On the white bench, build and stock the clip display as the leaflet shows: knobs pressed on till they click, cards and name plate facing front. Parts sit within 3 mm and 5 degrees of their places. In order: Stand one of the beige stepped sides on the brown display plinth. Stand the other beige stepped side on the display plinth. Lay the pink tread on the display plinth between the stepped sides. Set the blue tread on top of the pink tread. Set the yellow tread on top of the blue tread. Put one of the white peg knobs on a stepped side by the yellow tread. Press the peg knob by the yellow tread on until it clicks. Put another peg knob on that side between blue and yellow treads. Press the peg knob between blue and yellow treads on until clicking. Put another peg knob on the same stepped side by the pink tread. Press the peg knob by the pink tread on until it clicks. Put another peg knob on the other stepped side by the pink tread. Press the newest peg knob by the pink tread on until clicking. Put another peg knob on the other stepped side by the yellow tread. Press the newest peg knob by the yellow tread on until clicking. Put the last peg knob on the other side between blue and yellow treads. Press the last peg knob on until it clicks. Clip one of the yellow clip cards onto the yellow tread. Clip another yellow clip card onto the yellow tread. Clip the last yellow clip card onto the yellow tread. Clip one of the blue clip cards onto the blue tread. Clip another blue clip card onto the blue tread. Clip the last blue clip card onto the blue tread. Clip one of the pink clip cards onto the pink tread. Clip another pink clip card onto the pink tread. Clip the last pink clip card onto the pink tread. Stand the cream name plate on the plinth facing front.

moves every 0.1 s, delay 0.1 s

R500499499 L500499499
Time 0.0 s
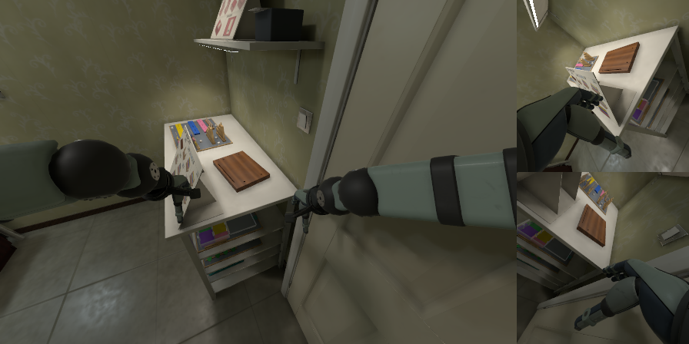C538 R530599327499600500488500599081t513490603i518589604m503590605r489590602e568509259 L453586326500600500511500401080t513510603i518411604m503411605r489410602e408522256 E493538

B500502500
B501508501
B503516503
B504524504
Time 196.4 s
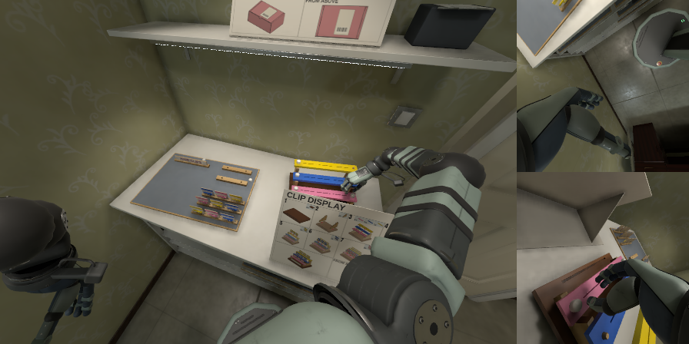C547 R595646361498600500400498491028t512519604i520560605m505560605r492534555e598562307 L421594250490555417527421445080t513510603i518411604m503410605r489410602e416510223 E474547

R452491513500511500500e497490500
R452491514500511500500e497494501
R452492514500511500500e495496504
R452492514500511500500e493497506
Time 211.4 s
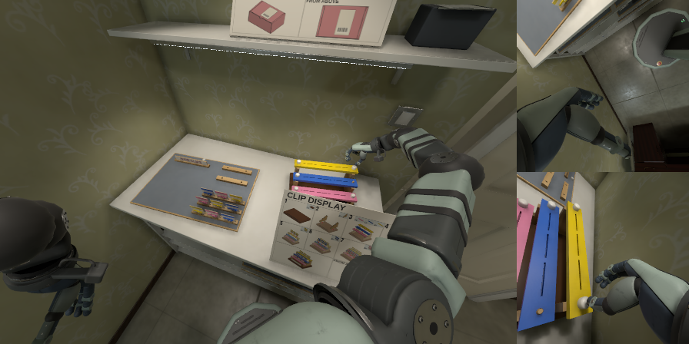C548 R606633390498600500442499581025t513520604i520558606m506558605r492534555e598565307 L421594250490555417527421445080t513510603i518411604m503410605r489410602e416510223 E474547

hold
hold
R499501499
R500505499
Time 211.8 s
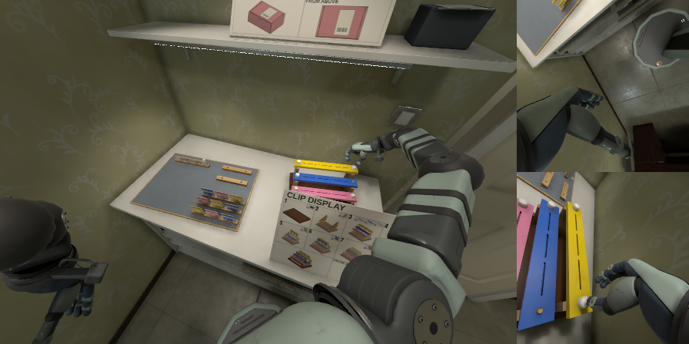C547 R606633391498600500442499581025t513520604i520558606m506558605r492534555e598565308 L421594250490555417527421445080t513510603i518411604m503410605r489410602e416510223 E474547

R500507499
R500506498
R500507497
R500511498t500501500
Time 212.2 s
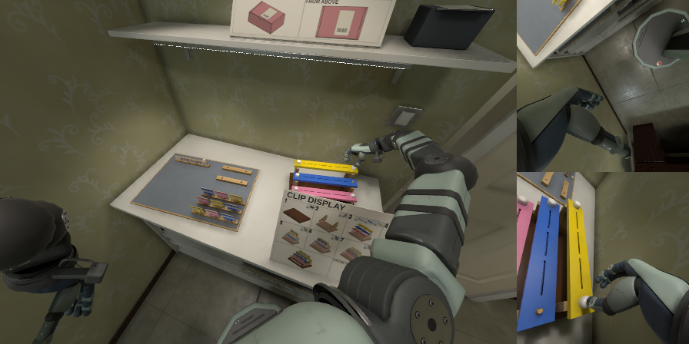C547 R606635392498600501441499581026t512520604i520558606m506558605r492534555e598567309 L421595250490555417527421445080t513510603i518411604m503410605r489410602e416510224 E474547

R500514498
R501516498500500500500
R502516498
Rt501501501
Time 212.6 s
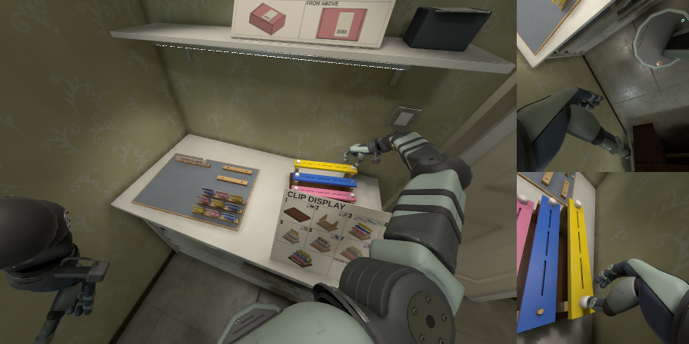C547 R606635393499600501441499581025t512520604i520558606m506558605r492534555e597568312 L421595251490555417527421444080t513510603i518411604m503410605r489410602e417510226 E474547

R503511498
R503506498
R503500498
R502496498
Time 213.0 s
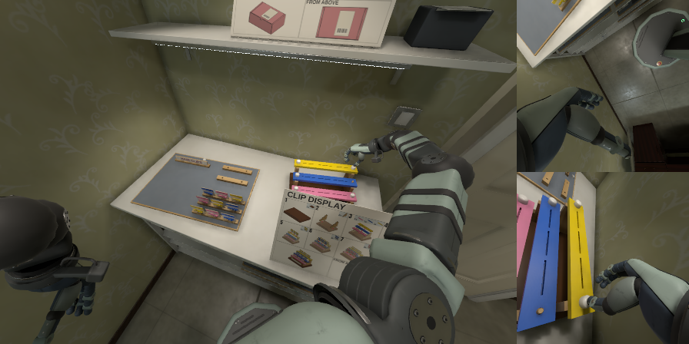C547 R606635391499600500441500581025t513520605i520558606m506558605r492534555e597566309 L421595251490555417527421445080t513510603i518411604m503410605r489410602e416510224 E474547

R500493497
R499491497
hold
hold
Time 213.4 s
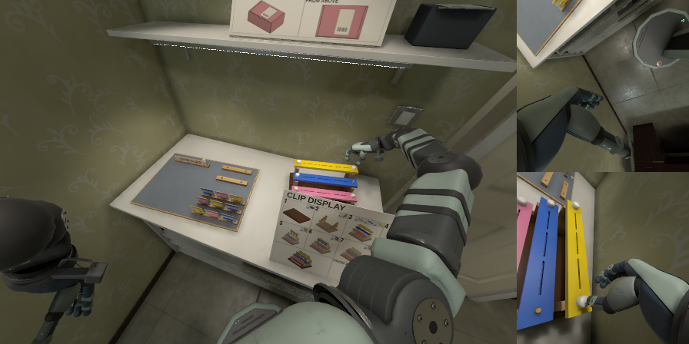C547 R606633391498600501441499581024t513521605i520558606m506558605r492534555e598565308 L421594250490555417527421445080t513510603i518411604m503410605r489410602e416510223 E474547

hold
Rt500499500
hold
hold
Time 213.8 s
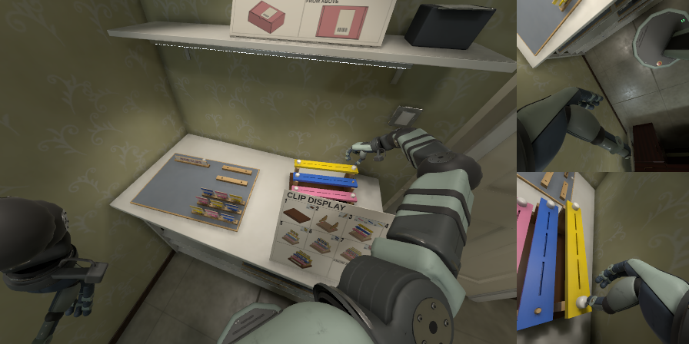C548 R606633391498600500441499581025t513521605i520558606m506558605r492534555e598565308 L421594250490555417527421445080t513510603i518411604m503410605r489410602e416510223 E474547

R499498497
hold
R499497498t500499500i500501500m500501500
R496490498t500497500i500503500m500503500
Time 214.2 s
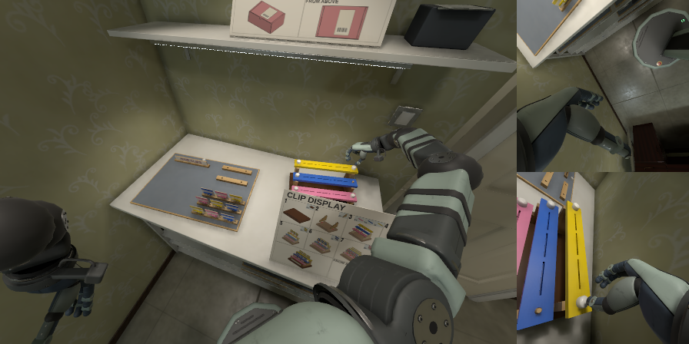C547 R606632391498600501441499581026t513520605i520558606m506558605r492534555e598565308 L421594250490555417527421445080t513510603i518411604m503410605r489410602e416510223 E474547

R490483499500499500500
R476483500500496500500
R463487501500495500500
R461490501500495499500e495491502
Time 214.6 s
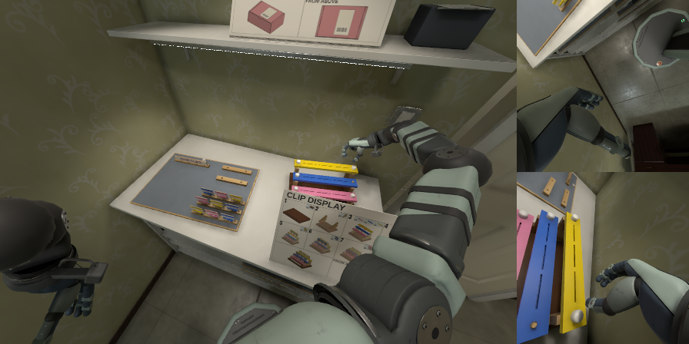C547 R597626392498600501438499578031t513517605i520561606m506561605r492534555e597559307 L421594250490555417527421445080t513510603i518411604m503410605r489410602e416510223 E474547

R465492501500495500500e496495502
R474494500500497500500e496497503
R483495500500498500500
R492497498
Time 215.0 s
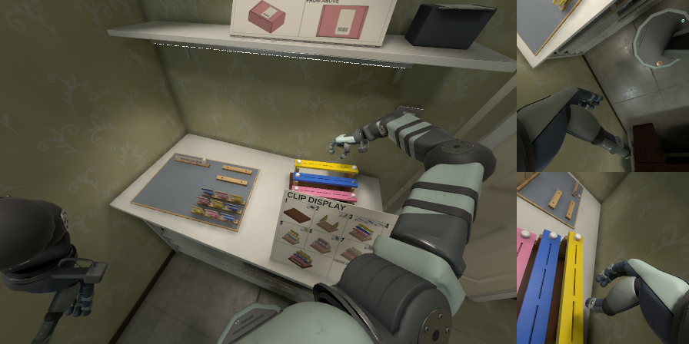C547 R585624393499600500434499575031t513517605i520561606m506561605r492534555e596557308 L421594250490555417527421445080t513510603i518411604m503410605r489410602e416510223 E474547

R497498498
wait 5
R500499498
hold
hold
hold
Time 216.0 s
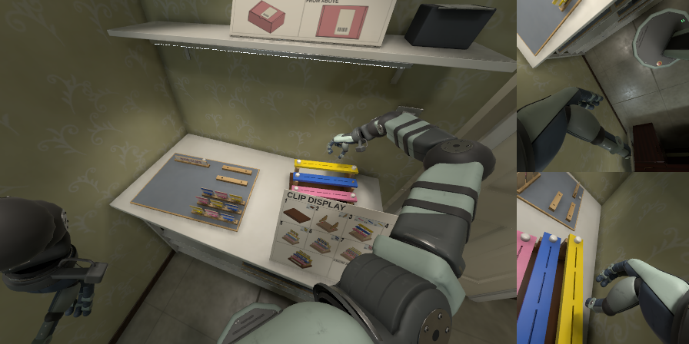C547 R585623393499600500434499575031t513517605i520561606m506561605r492534555e596557308 L421594250490555417527421445080t513510603i518411604m503410605r489410602e416510223 E474547

B503503500
B509509500
B517516500
R495499500 B523523500
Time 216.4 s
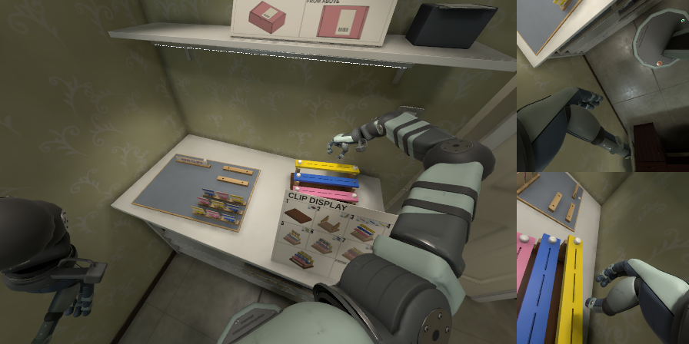C547 R583624393498600501434498575031t513517605i520561606m506561605r492534555e593557309 L420594250489555417527421445080t513510603i518411604m503410605r489410602e413510224 E474547

B529529500
B534534499
B538538499
B542542499
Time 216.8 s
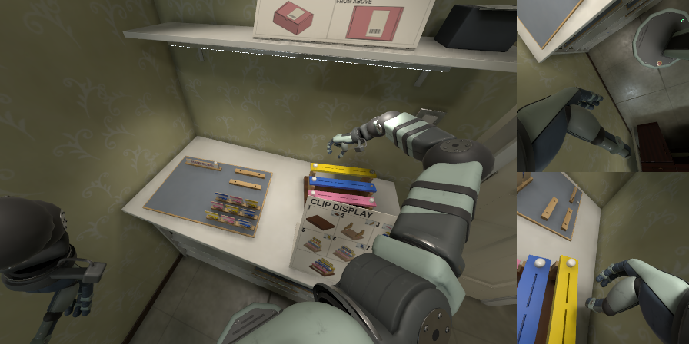C547 R584624393499600500433499575031t513517605i520561606m506561605r492534555e595557308 L421594250490555417527421445080t513510603i518411604m503410605r489410602e415510223 E474547

B545544500
B547546500
B548547500
B548547499
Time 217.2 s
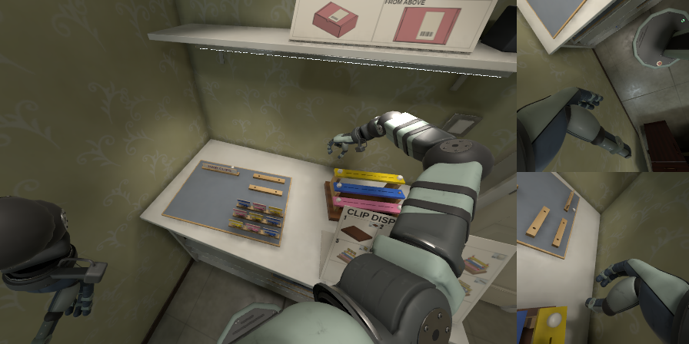C547 R584624393499600500434499575031t513517605i520561606m506561605r492534555e595557308 L421594250490555417527421445080t513510603i518411604m503410605r489410602e416510223 E474547

B547547499
B544544500
B542541500
B539539500
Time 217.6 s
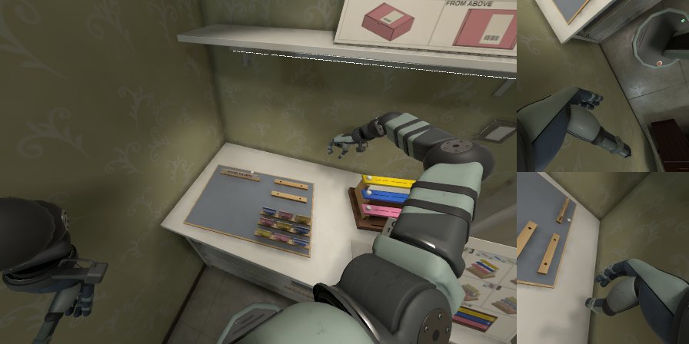C547 R585623393499600500434499575031t513517605i520561606m506561605r492534555e597557308 L422594250490555417527421445080t513510603i518411604m503410605r489410602e417510223 E474547

B534535499
B529528499
B523522500
B517517500
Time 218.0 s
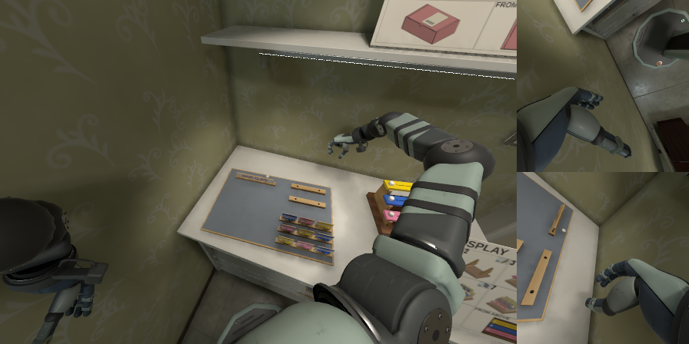C548 R585623393499600500434499575031t513517605i520561606m506561605r492534555e598557307 L422594250490555417527421445080t513510603i518411604m503410605r489410602e418510222 E474547

B511511500
hold
hold
hold
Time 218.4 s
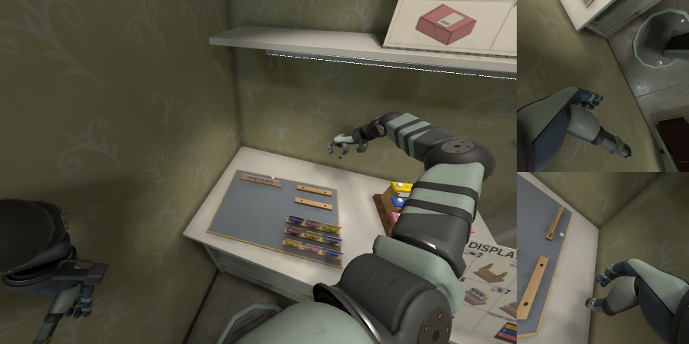C548 R585624393499600500434499575031t513517605i520561606m506561605r492534555e597557307 L422594250490555417527421445080t513510603i518411604m503410605r489410602e417510222 E474547

hold
hold
hold
hold
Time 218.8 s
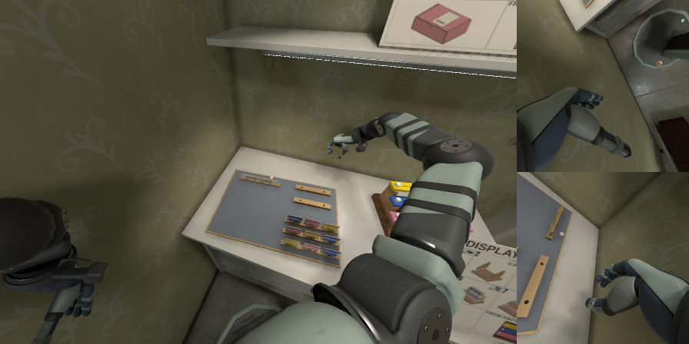C547 R584624393499600500434499575031t513517605i520561606m506561605r492534555e595557308 L421594250490555417527421445080t513510603i518411604m503410605r489410602e416510223 E474547

hold
hold
R488505499500498500500
R473512501500496500500
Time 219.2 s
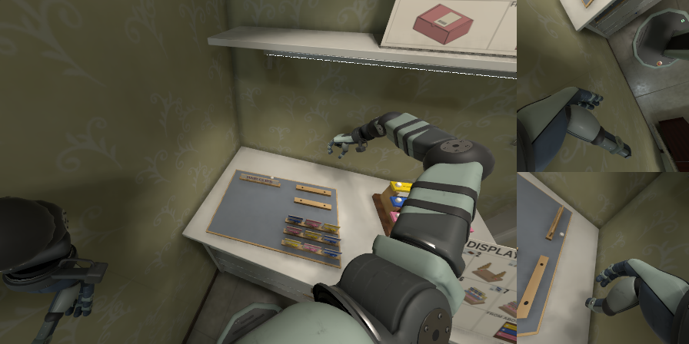C547 R582625393499600500433499574031t513517605i520561606m506561605r492534555e595558309 L421594250490555417527421445080t513510603i518411604m503410605r489410602e416510223 E474547

R461517503500495500500
R454520503501494500500
R452522503501494500500
R452523503501494500500
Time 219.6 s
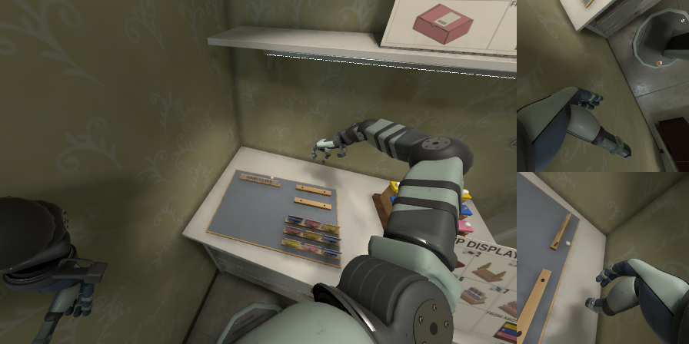C548 R564634395499600500426499568031t513517605i520561606m506561605r492534555e590560314 L421594250490555417527421445080t513510603i518411604m503410605r489410602e416510223 E474547

R453523502500494500500
R453522502500494500500
R452522503501493501500
R453522504501493501500
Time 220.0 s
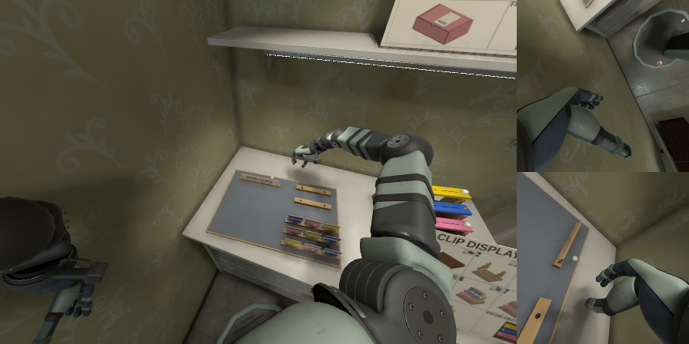C547 R543644397499600500420499560031t513517605i520561606m506561605r492534555e578564322 L421594250490555417527421445080t513510603i518411604m503410605r489410602e416510223 E474547

R452523503501494500500
R453522503500494500500
R456521502500494500500
R461521502501495500500
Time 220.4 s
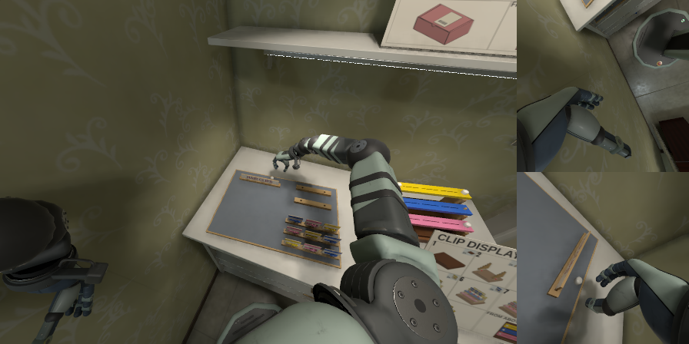C548 R523655399499600500415499552031t513517605i520561606m506561605r492534555e564573328 L421594250490555417527421445080t513510603i518411604m503410605r489410602e416510223 E474547

R477520501501497500500
R493517499
R500509498
R501502498
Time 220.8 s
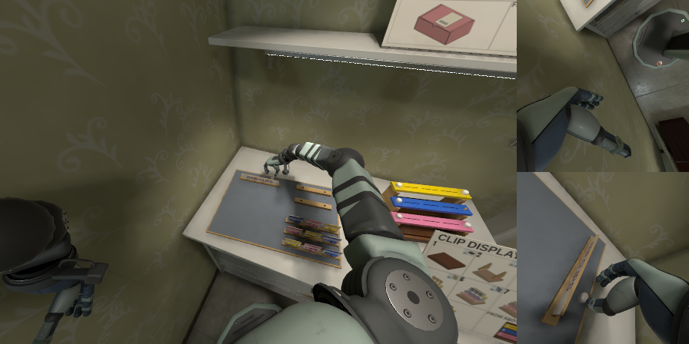C548 R517662400499600500413499550031t513517605i520561606m506561605r492534555e557580329 L422594250490555417527421445080t513510603i518411604m503410605r489410602e416510223 E474547

hold
hold
hold
R502508498
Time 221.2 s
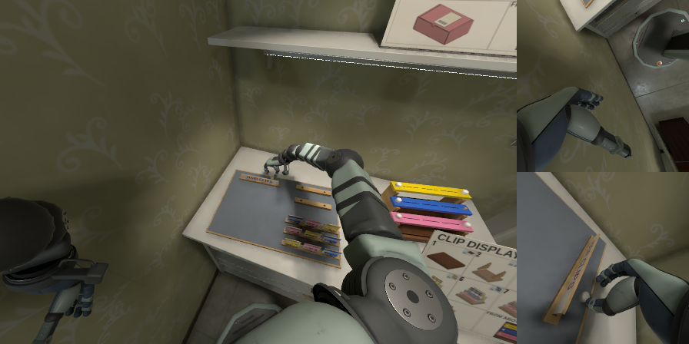C548 R517662400499600501413499550031t513517605i520561606m506561605r492534555e557580329 L422594250490555417527421445080t513510603i518411604m503410605r489410602e416510223 E474547

R504518498500500501500
R503519498
R501515499
R499508498
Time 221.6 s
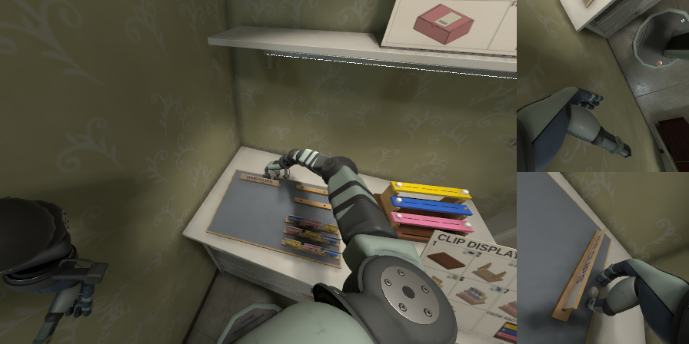C548 R518670400498600500413498550031t513517605i520561606m506561605r492534555e555588328 L421594250490555417527421445080t513510603i518411604m503410605r489410602e416510223 E474547

hold
hold
hold
hold
hold
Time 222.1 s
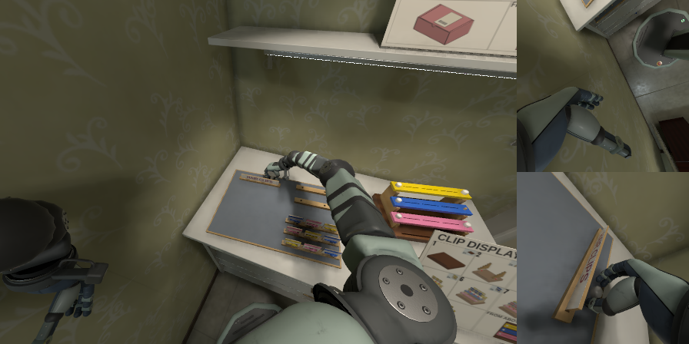C548 R518671400498600500413498550031t513517605i520561606m506561605r492534555e555589328 L422594250490555417527421445080t513510603i518411604m503410605r489410602e416510223 E474547

hold
Rt500506500i500496500m500496500
Rt500507500i500494500m500494500
Rt500507500
Rt500506500i500494500m500494500
Rt500505500i500494500m500494500
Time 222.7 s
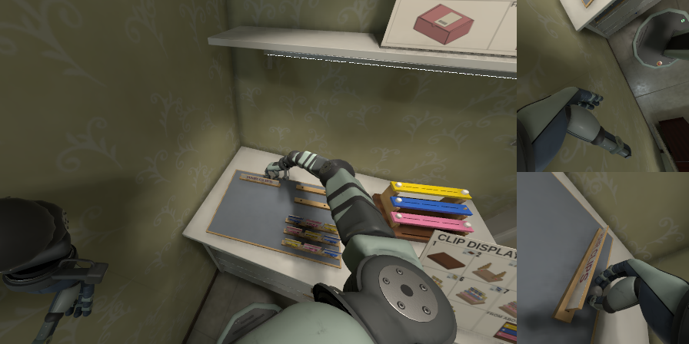C548 R518671400498600500413498550019t513524605i520555606m506556605r492534555e555589328 L422594250490555417527421445080t513510603i518411604m503410605r489410602e416510223 E474547

Rt500505500i500494500m500494500
Rt500501500i500494500m500499500
Ri500494499
Rt500506498i500498499m499496498
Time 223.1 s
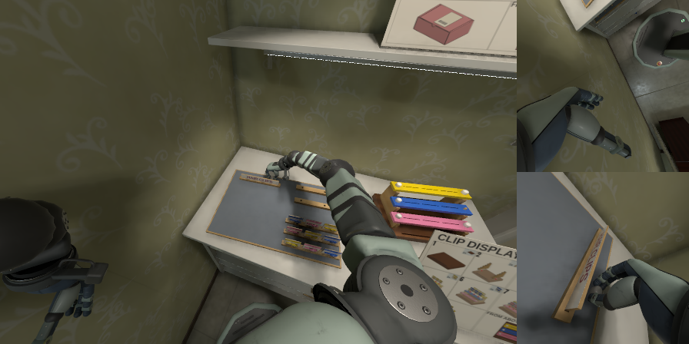C548 R518671400498600501413498550014t513525605i520549606m506553606r492534555e555589328 L422594250490555417527421445080t513510603i518411604m503410605r489410602e416510223 E474547

Rt501512497i499498499m499494498r500500498
Rt501511497
Rt500509498i499497499r500500497
hold
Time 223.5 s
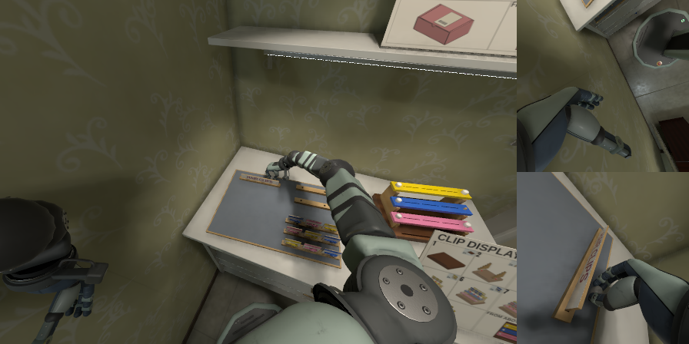C548 R518671400498600500413498550012t513527605i520550606m505552606r492534554e555589328 L422594250490555417527421445080t513510603i518411604m503410605r489410602e416510223 E474547

Rr500500498
hold
Rr500500498
hold
hold
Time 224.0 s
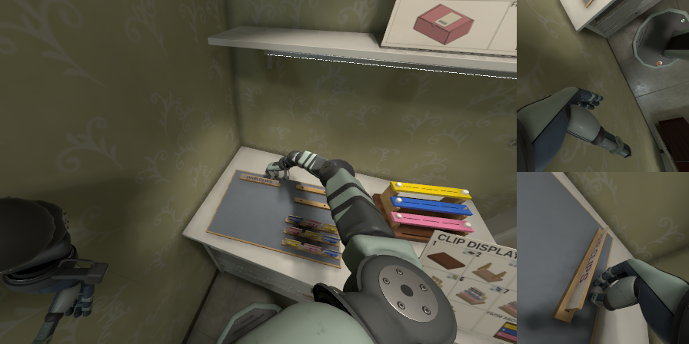C548 R518671400498600500413498550012t513526605i520549606m505552606r492534550e555589328 L422594250490555417527421445080t513510603i518411604m503410605r489410602e416510223 E474547

R500493498
R501484498r500501499
R507476497501499500500
R517470495501497500500
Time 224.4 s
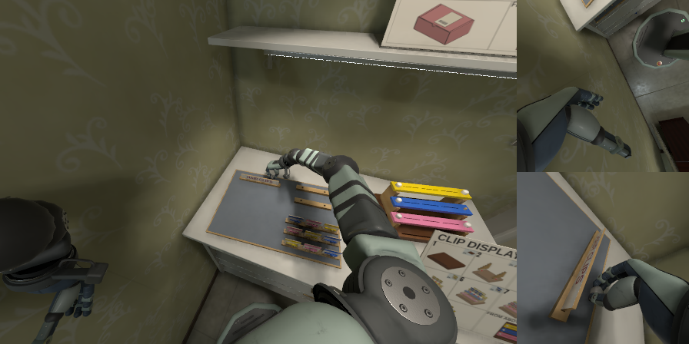C548 R519665399498600501413498550012t513526605i520549606m505552606r492534549e559582328 L422594250490555417527421445080t513510603i518411604m503410605r489410602e417510223 E474547

R527467491500495500500
R534467488499494500500e530475493
R539467488499494500500
R539468488500494500500t500510497r500501499
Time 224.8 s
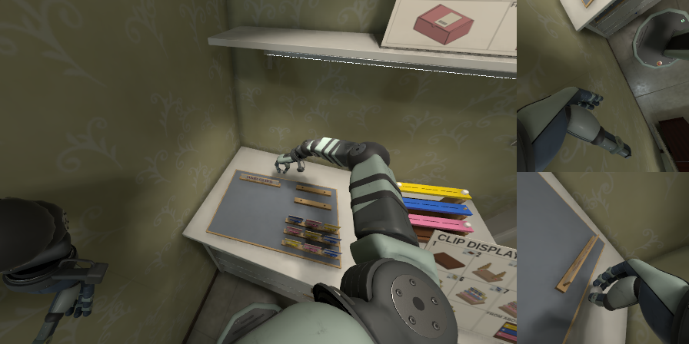C547 R533651395498600501409498542012t513526605i520549606m505552606r492535549e572570325 L422594250490555417527421445080t513510603i518411604m503410605r489410602e416510223 E474547

R539468488500494499500i499496499
R538467488500494499500m500494498
R538467488499494500500t500510497i499495498
R539467488499494500500r500500499
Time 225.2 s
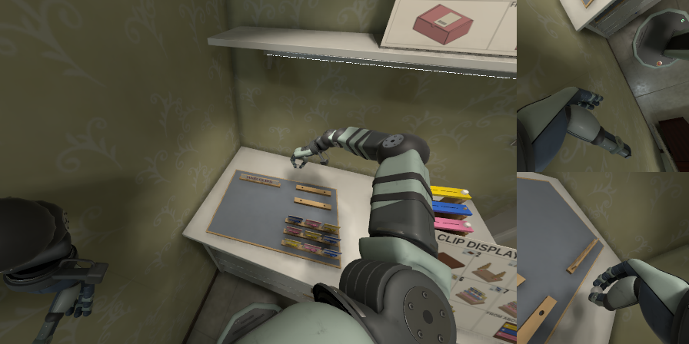C547 R551638391498600501406498534011t513527605i519549606m505552606r492536548e582561319 L421594250490555417527421445080t513510603i518411604m503410605r489410602e416510223 E474547

R538468489500494499500
R534471489500494499500t500511497i500496499r500501499
R528476491500496500500
R520482493500497500500
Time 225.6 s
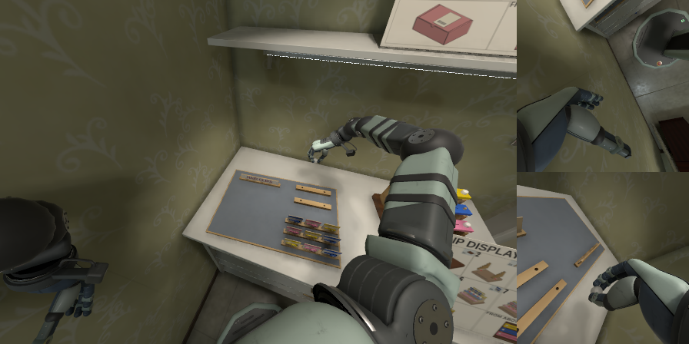C547 R566626387498600501403498526011t513527605i520549606m505552606r492536547e587555314 L421594250490555417527421445080t513510603i518411604m503410605r489410602e416510223 E474547

R511489495
hold
R500498498
hold
hold
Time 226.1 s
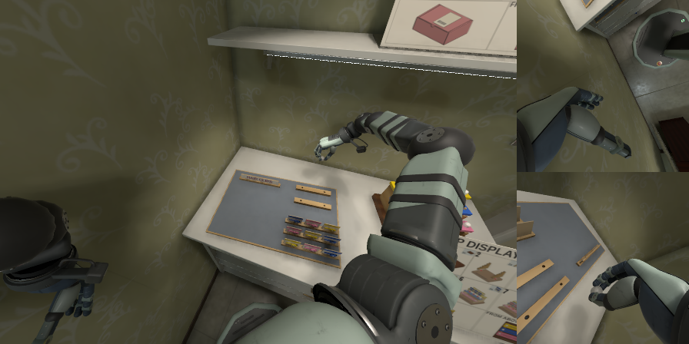C548 R569623386498600501403498525011t513527605i520548605m505552606r492537547e588554313 L421594250490555417527421445080t513510603i518411604m503410605r489410602e416510223 E474547

B499499500
B495495500
B489489500
B482483500
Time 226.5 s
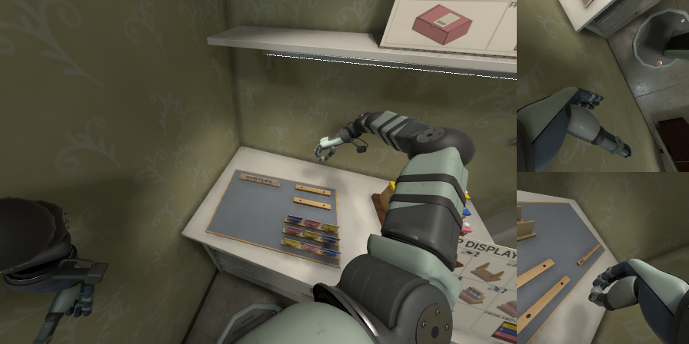C548 R570623385499600501403499525011t513527605i520548605m505552606r492537547e590554312 L422595250490555417527421445080t513510603i518411604m503410605r489410602e418510222 E474547

B477477500
B472472500
B468468500
B463463500
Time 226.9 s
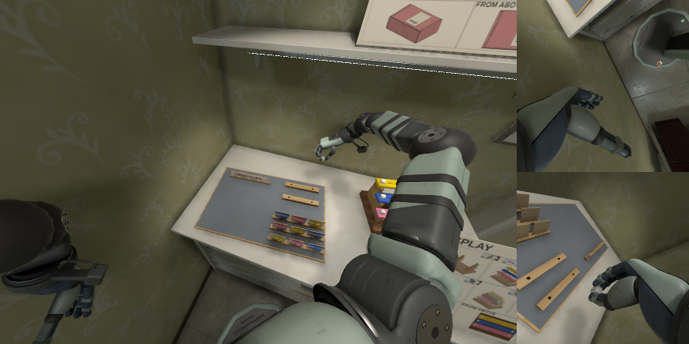C547 R569623386498600501403498525011t513527605i520548605m505552606r492537547e589554313 L422594250490555417527421445080t513510603i518411604m503410605r489410602e416510223 E474547

B459460500
B457457500
Rt500510497m500493497 B454455499
R500499498 B452453499
